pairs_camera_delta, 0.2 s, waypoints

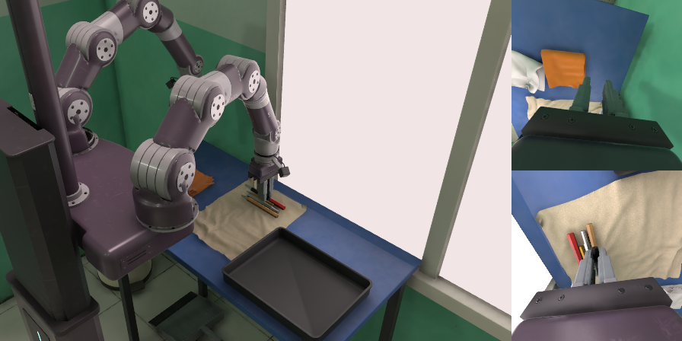R 27 72 1592, -2 83 56, -71 39 -59, 12. L -188 -143 1724, 3 78 62, 68 -47 56, 25. Base. Camera 1041, 1 -82 -58

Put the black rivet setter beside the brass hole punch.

R: position x=-2 y=+20 z=+37 rotation rx=+0.7 ry=-1.4 rz=-1.0 grip=-6 | L: position x=+0 y=+0 z=+0 | base forward=+0 left=+0 turn_left=+0.0
